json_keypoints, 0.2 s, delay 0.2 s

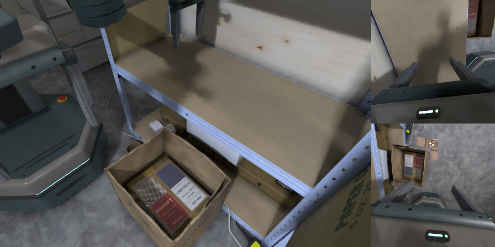R 656 25 719, 0 0 -100, 0 -100 0, 128. L 447 571 624, 0 0 -100, 0 -100 0, 108. Camera 946 17 979, -46 50 -73, 74 68 0
{"right": {"points": [656.4, 24.9, 839.1, 656.3, 98.7, 718.9, 656.4, -49.3, 719.2]}, "left": {"points": [447.7, 571.3, 744.2, 447.3, 507.0, 624.4, 447.3, 635.0, 624.1]}}

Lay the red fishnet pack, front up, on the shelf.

{"right": {"points": [656.4, 12.3, 839.1, 656.4, 86.1, 719.0, 656.3, -61.9, 719.1]}, "left": {"points": [530.7, 552.6, 722.4, 522.0, 488.6, 602.7, 522.0, 616.6, 602.7]}}
